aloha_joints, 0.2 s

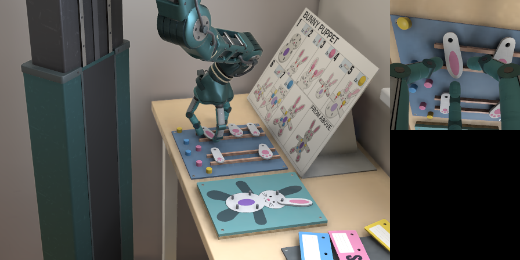R joints -81 8 61 34 -91 56, 62 287 26, 0 0 -100, 94 33 0, 42, tips 0 -29 152, 25 15 152, -25 14 152. Torso joints 835. Base. Camera 722 -1007 831, -42 77 -48, 87 49 3
[-1.415, 0.141, 1.068, 0.599, -1.588, 0.971, 0.28, 0.000, -0.029, 0.152, 0.025, 0.015, 0.152, -0.025, 0.014, 0.152, 0.835, 0.000, 0.000, 0.000]

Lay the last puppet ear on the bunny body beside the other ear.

[-1.415, 0.157, 1.016, 0.599, -1.557, 0.949, 0.28, 0.000, -0.029, 0.152, 0.026, 0.014, 0.152, -0.025, 0.014, 0.152, 0.835, 0.000, 0.000, 0.000]
